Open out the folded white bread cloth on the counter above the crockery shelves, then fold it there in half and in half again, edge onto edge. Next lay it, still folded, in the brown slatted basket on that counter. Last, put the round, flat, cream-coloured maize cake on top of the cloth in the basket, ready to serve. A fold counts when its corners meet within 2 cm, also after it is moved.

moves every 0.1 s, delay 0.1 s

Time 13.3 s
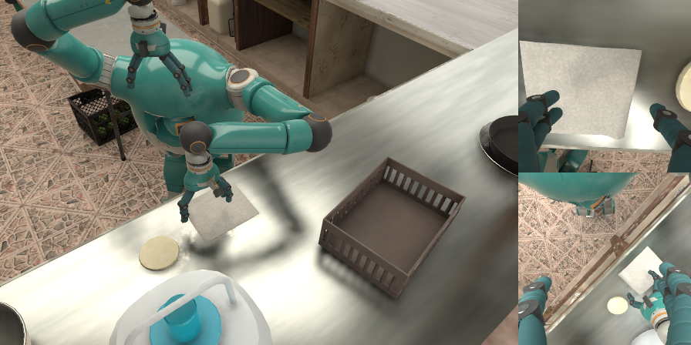C546 R441631452500600500599500485126t500425646i512574647m488574647e371600462 L466693406500600500420500441114t500567646i512435647m488437647e535652431

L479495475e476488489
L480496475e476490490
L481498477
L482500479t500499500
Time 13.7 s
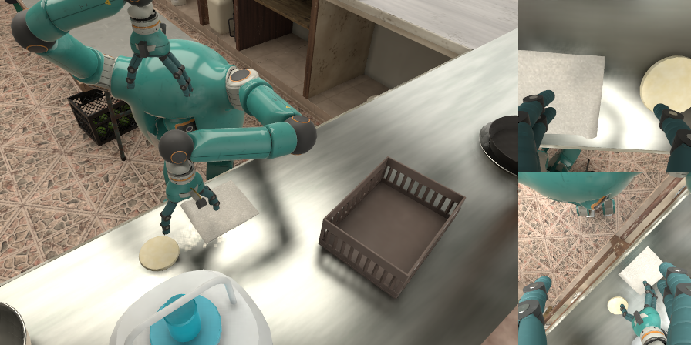C546 R441631452500600500599500485126t500425646i512574647m488574647e371600462 L457691395500600500420500441121t500570646i512432647m488431647e524648425

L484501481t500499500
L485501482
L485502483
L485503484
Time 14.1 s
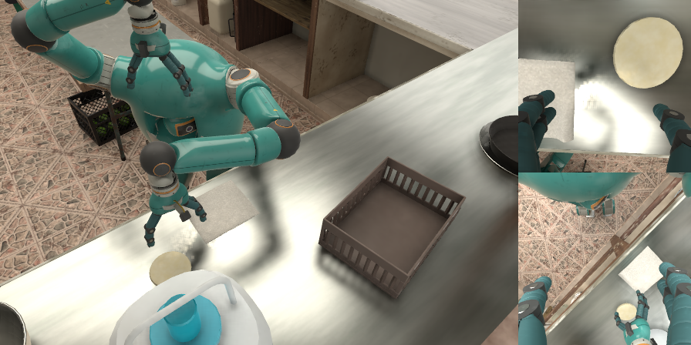C546 R441631452500600500599500485126t500425646i512574647m488574647e371600462 L451691387500600500420500441120t500569646i512432647m488431647e514649422

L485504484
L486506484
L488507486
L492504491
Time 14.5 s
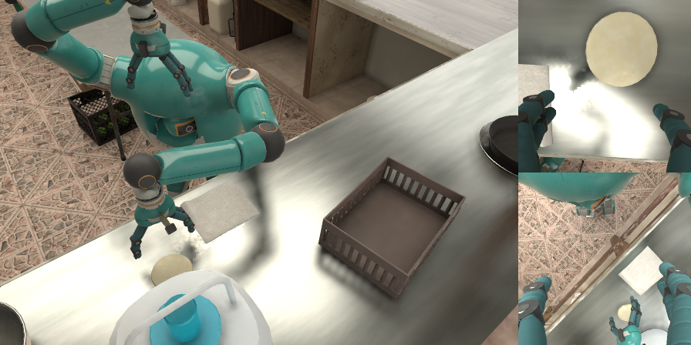C546 R441631452500600500599500485126t500425646i512574647m488574647e371600462 L443693379500600500420500441120t500569646i512432647m488431647e505650419

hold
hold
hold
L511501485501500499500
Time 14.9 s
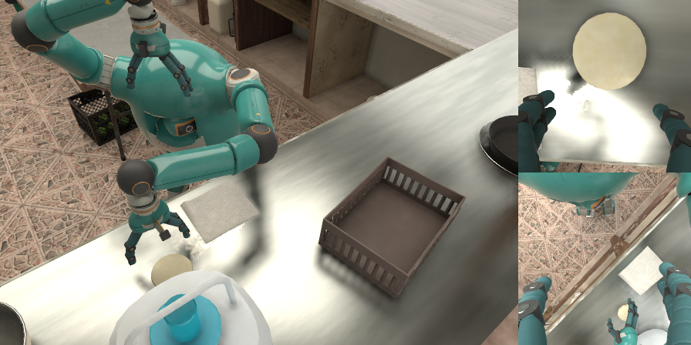C546 R441631452500600500599500485126t500425646i512574647m488574647e371600462 L441694377500600500420500441120t500569646i512432647m488431647e502650419

L520502470502500498500
L520503470
L516505478501500498500
L510508487
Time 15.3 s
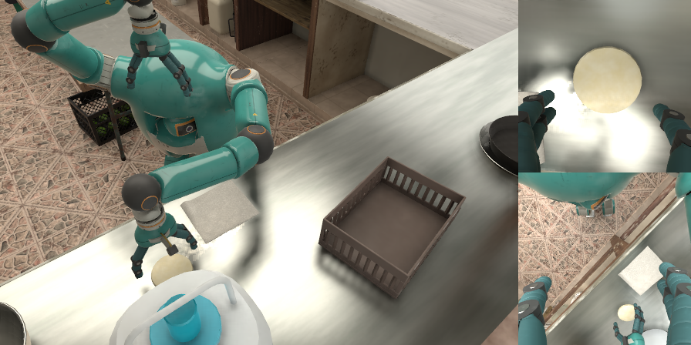C546 R441631452500600500599500485126t500425646i512574647m488574647e371600462 L447695369502600502420503441120t500569646i512432647m488431647e499650418

L503511495
L501516498
L500519499
L500514500
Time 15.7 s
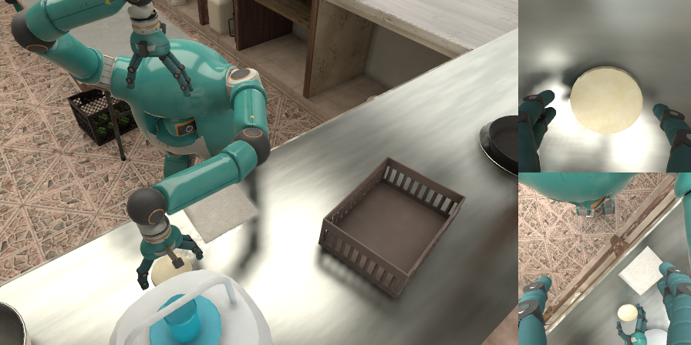C546 R441631452500600500599500485126t500425646i512574647m488574647e371600462 L450700364504600503420505441120t500569646i512432647m488431647e498652418

hold
hold
hold
Lt500491501i500508500m500508500
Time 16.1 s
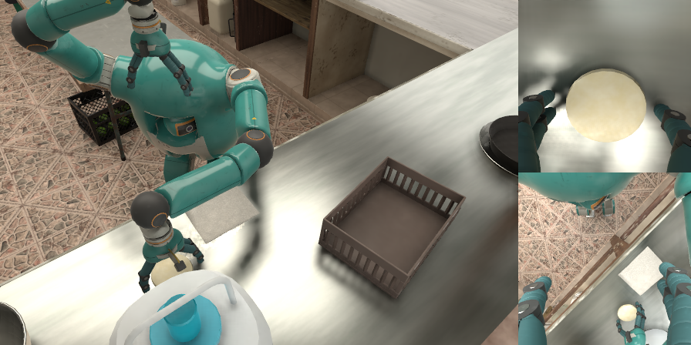C546 R441631453500600500599500485126t500425646i512574647m488574647e371600462 L450702364502600501420503441121t500570645i512432647m488431647e499654418

Lt500488501i500512500m500511500
Lt500488501i500511500m500511500
Lt500488501i500511500m500510500
Lt500489501i500511500m500511500
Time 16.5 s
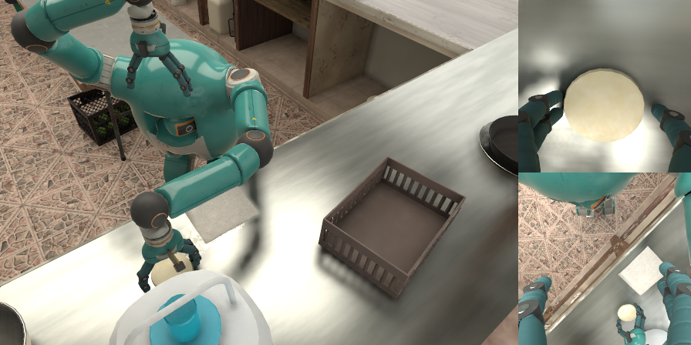C546 R441631452500600500599500485126t500425646i512574647m488574647e371600462 L450702364502600501420502441106t500565645i512443647m488442647e499654418

Lt500490501i500505500m500510500
Lt500491501i500500499m500504500
Lt500497501i500502500m500499500
Lt500492502i500506500m500503500
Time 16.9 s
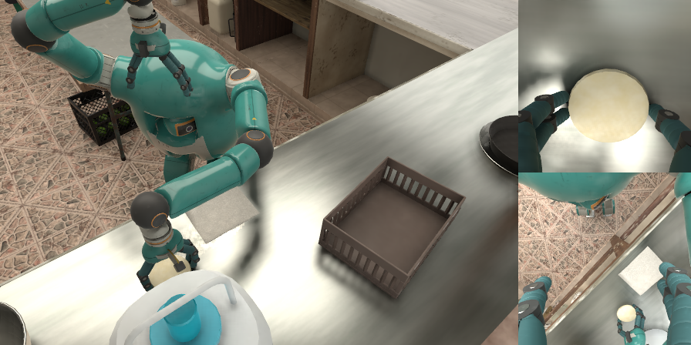C546 R441631452500600500599500485126t500425646i512574647m488574647e371600462 L450702364502600501420502441095t500562645i512450647m488450647e499654418

Lt500488502i500509500m500508500
Lt500487502
Lt500483501i500511500m500511500
Li500511500
Lt500483501
hold
L501503501
L501501501
L501498501
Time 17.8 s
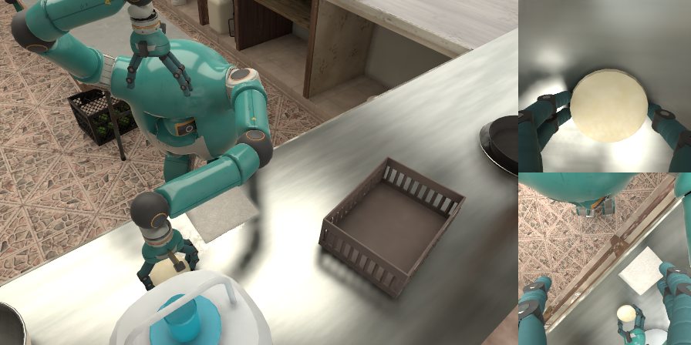C546 R441631452500600500599500485126t500425646i512574647m488574647e371600462 L450702364502600501420503441090t500560645i512453646m488452647e499654418

L500494501
L502487501
L506480501
L507482501
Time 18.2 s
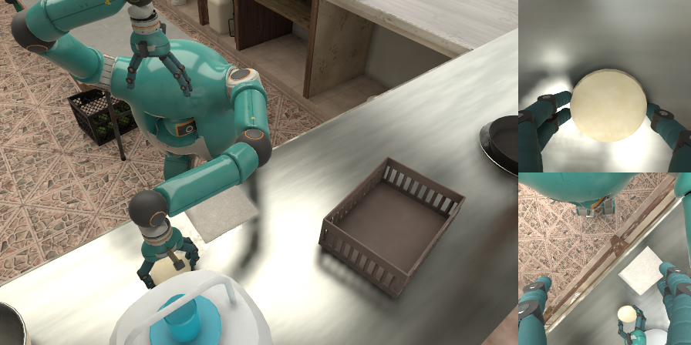C546 R441631452500600500599500485126t500425646i512574647m488574647e371600462 L451699364504600502420504441089t500558645i512453647m488452647e499652418

hold
hold
hold
L519497502
